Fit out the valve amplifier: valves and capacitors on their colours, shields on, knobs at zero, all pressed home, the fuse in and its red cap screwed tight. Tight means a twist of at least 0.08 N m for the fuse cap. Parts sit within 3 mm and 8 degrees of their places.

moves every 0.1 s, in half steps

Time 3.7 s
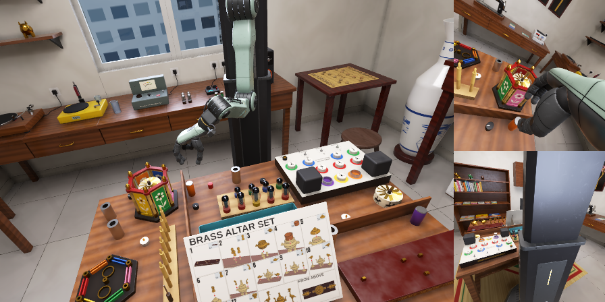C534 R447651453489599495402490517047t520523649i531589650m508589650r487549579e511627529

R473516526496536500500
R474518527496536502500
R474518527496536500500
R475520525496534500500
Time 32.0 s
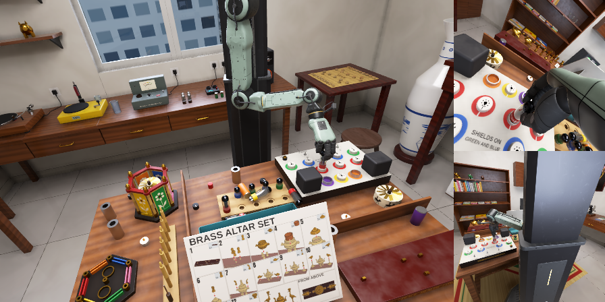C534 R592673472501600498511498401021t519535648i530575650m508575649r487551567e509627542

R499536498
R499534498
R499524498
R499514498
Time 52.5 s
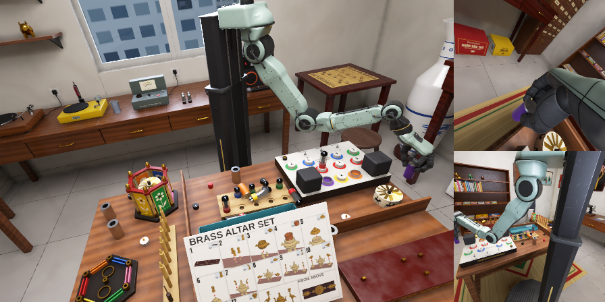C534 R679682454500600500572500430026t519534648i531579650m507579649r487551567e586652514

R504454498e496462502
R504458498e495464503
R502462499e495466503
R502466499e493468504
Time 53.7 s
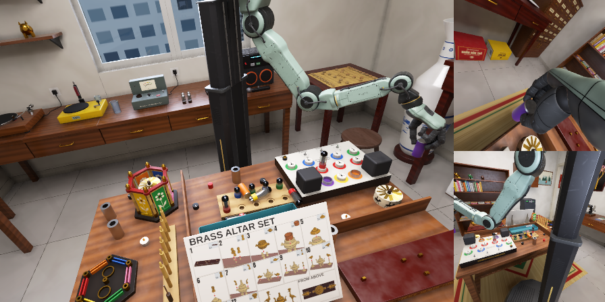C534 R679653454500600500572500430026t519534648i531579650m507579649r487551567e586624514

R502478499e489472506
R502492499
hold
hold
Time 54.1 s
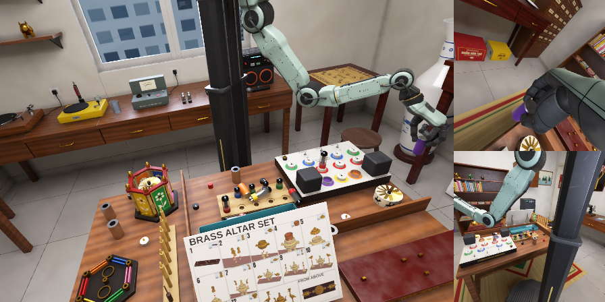C534 R679651454500600500572500430026t519534648i531579650m507579649r487551567e586620514

hold
hold
hold
B496500496
B487500486
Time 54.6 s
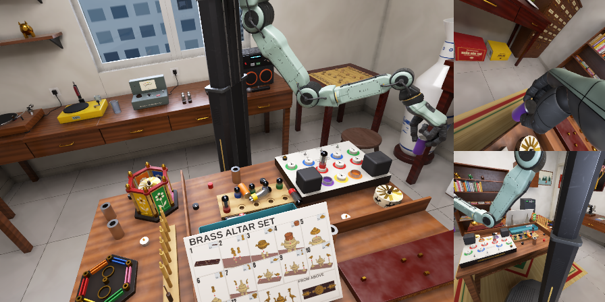C534 R678651454500600500571500430026t519534648i531579650m507579649r487551567e585620514

B475501473
R495498498 B465501461
B457502453
R497500499 B451502447
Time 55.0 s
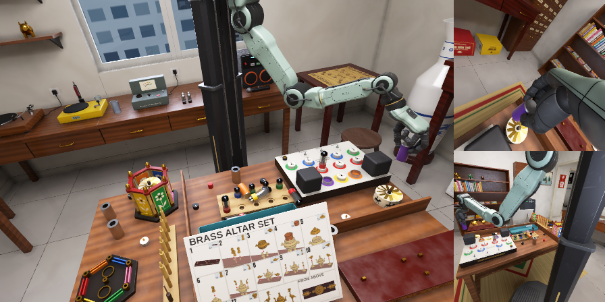C534 R653651444500600500563500422026t519534648i531579650m507579649r487551567e568620515

R501502497 B449503444
B449503444
B451503447
B456502454
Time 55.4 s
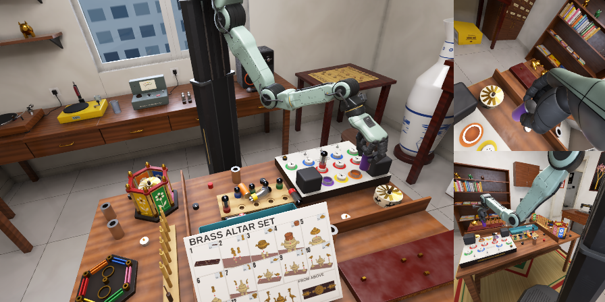C534 R613651436500600500548500412026t519534648i531579650m507579649r487551567e542620521

B464501462
R505506497 B474501472
B485501483
R509508495
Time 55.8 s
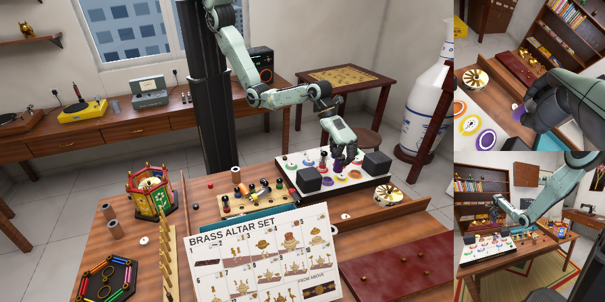C534 R592651436500600499540499408026t519534648i531579650m507579649r487551567e528620526

hold
hold
hold
hold
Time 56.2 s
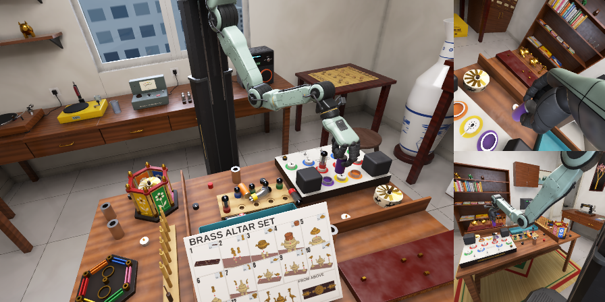C534 R595652436499600499540500408026t519534648i531579650m507579649r487551567e528620526

hold
hold
hold
R496502497502500499500
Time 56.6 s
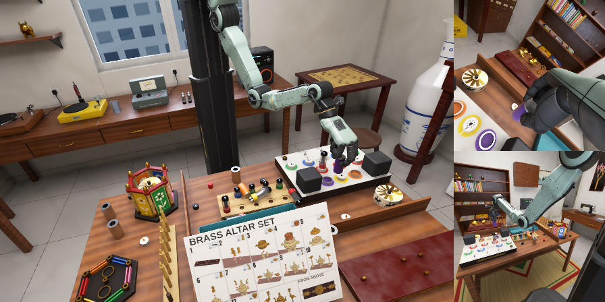C534 R592651435500600499540499408026t519534648i531579650m507579649r487551567e527621526

hold
R505508502
R502520508498502501500
R497536520500504500500
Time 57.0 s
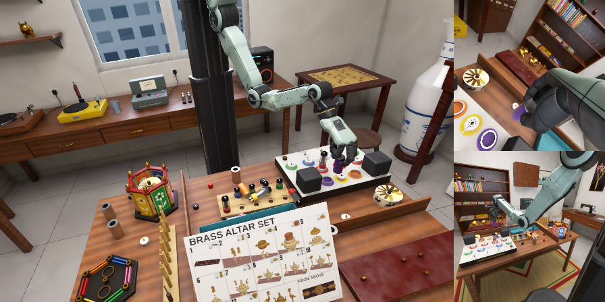C534 R593652436500600500540500408026t519534648i531579650m507579649r487551567e526622528

R492556536500508500500
R487568548500510500500
R487576552502508499500
R494570544502508499500t501529490i498483495
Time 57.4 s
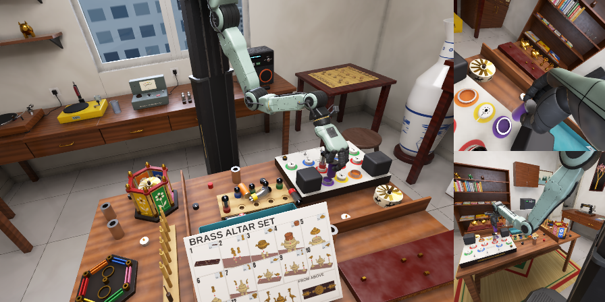C534 R591667447500600500534500406026t519534648i531579650m507579649r487551567e522628537

R500552530
R499532514501502502500
R497514504
hold
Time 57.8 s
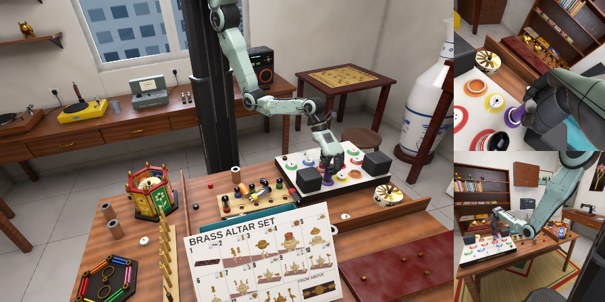C534 R591674451499600500531500405026t517534648i531578650m507579649r487551567e520631542

hold
hold
R499502498
hold
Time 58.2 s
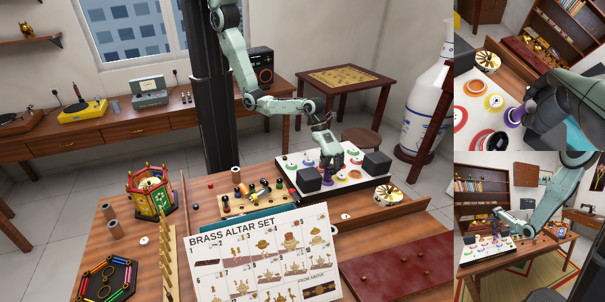C534 R591674451500600500531501405025t517534648i531578650m507579649r487551567e520631541

R496502497
R495500498t504530490
hold
hold
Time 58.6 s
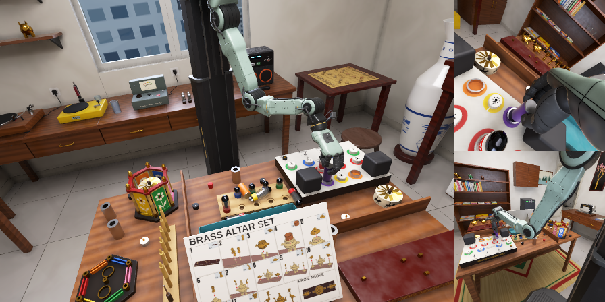C534 R591674451500600500531500405026t518534648i531578650m507579649r487551567e520631542

hold
R503506501499500498500
R504508503500500496500
R501512502
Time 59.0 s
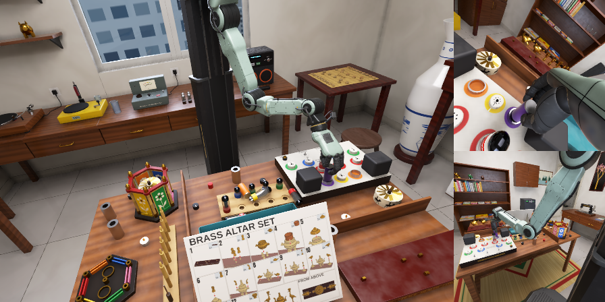C534 R591675451501600500531500405026t518534648i531578650m507579649r487551567e520631542

R499514498
R499518498
R499518498
hold
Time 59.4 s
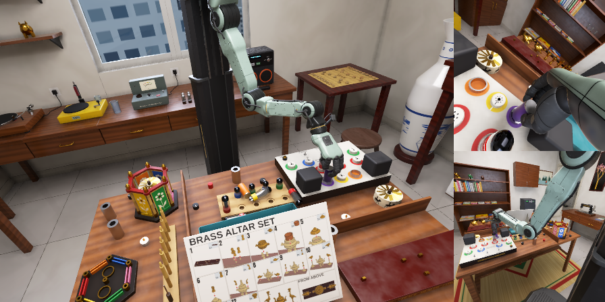C534 R591678451501600500531500405026t518534648i531578650m507579649r487551567e520631542

hold
hold
hold
R499516498t506535486i497481493m500483493
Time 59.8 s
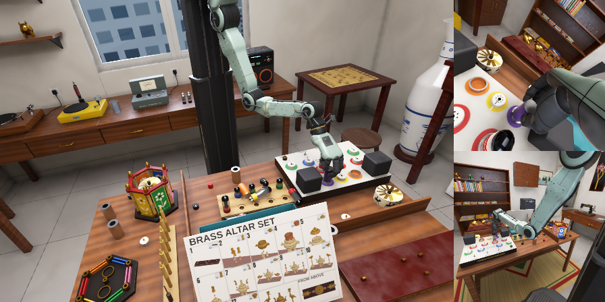C534 R592678451501600500531500405026t518534648i531578650m507579649r487551567e520631542

R499528498t507542482i496478492m500480491
R497530499t507543481i496477491m500479491
R497538499
R499542498i497479492m499479491
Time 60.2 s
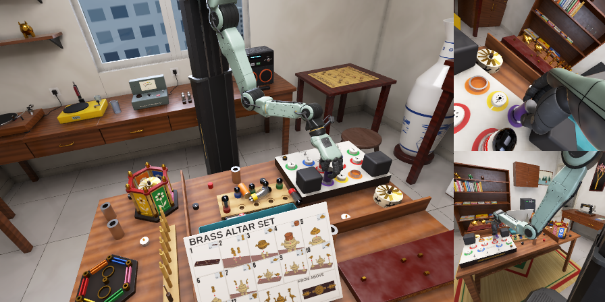C534 R591680452503600499531498405025t518534648i531577649m509578649r487551567e520631542

R499546498
hold
hold
R504534498
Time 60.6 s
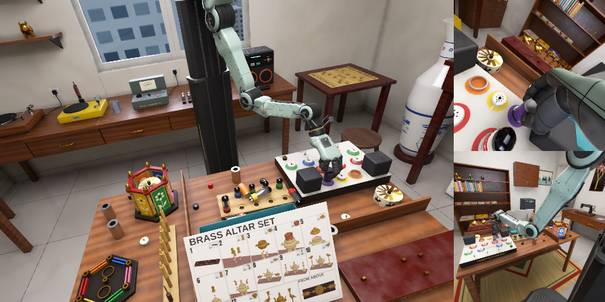C534 R591680452503600499532498405025t519534648i532578649m509578649r487551567e521631542

R502522499
R501516497
R501512497
hold
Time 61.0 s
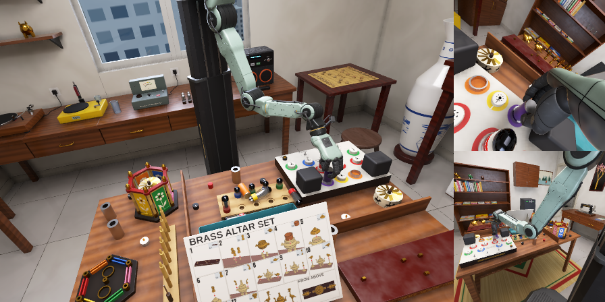C534 R591680452501600500531499405025t518534648i531577649m508578649r487551567e521631542

hold
R498508496t503524493i498489497m499489496
R498506496t501500500i500500501m500499500
Rt500499500i500501500m500501500
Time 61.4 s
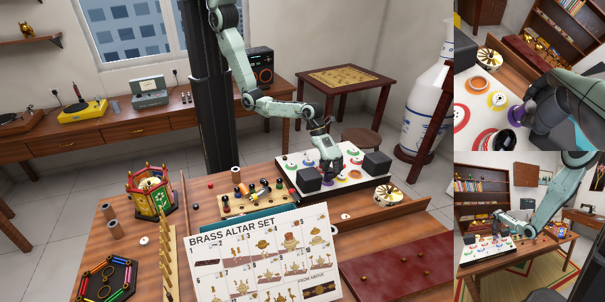C534 R592679451501600500531500405028t518532648i532578650m508579649r487551567e520631542

R499504498
Rt501501500i500501500m500501500
R495498498t501500500i500502500m500501500
R495486498t501496500i500505500m500504500r500500501
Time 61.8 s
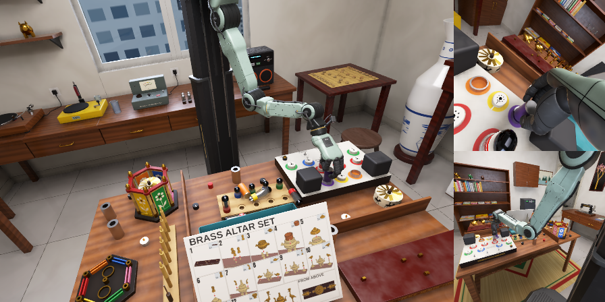C534 R592679452501600500531500405031t518531648i532580649m508582650r487551567e520631543

R494472497t501491500i500509500m500509500r500498506
R484456499500504500500t501492500i499509500m500510500
R468448503501508502500t501495500m500505500r500499506
R442458506501512502500t501499500r500499507
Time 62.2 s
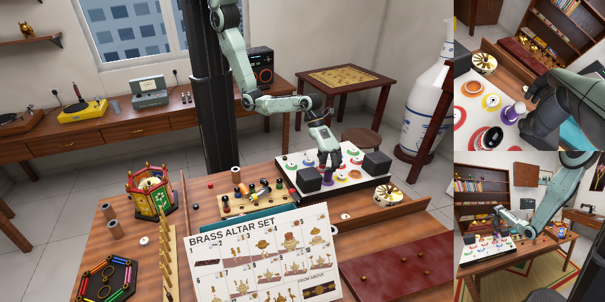C534 R587669452501600500527499404048t519523648i531589649m508590649r487549574e519632543

R417476506500516500500r500499506
R404490508500518500500r500499505
R401498510501518502500
R403504509502518504500
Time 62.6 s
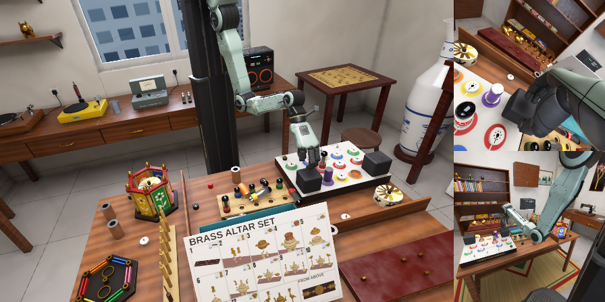C534 R566666455501600499514499401048t519523648i531589649m508590649r487548580e510636549

R404510508502520504500
R411526507501518502500
R420544506501516502500
R433560506501512502500
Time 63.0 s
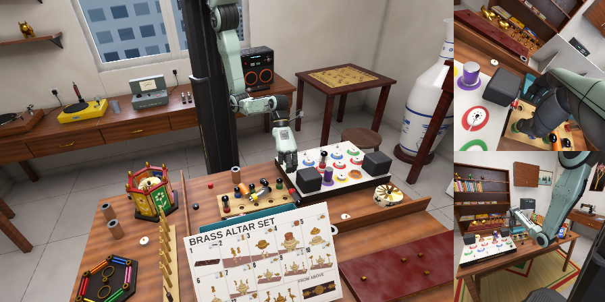C534 R548672457501600500501500400048t519523648i531589649m508590649r487548580e502639557

R448568505501510502500
R465558503501508502500
R480538501
R493520499
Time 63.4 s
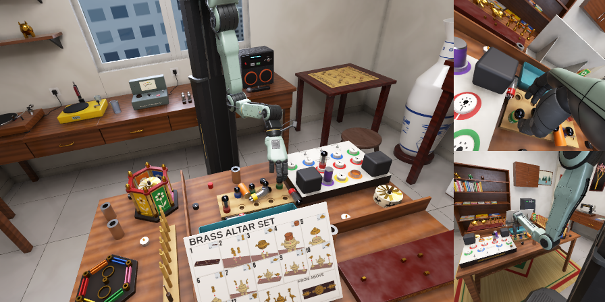C534 R541682458500600500497500400048t519523648i531589649m508590649r487548580e498640562

hold
R501504497
hold
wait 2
R500504496
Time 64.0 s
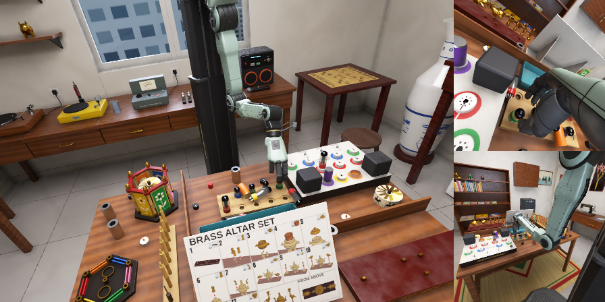C534 R541683458500600500497500400048t519523648i531589649m508590649r487548580e498640562

R500504496
hold
hold
R497512499t500501500m500499500
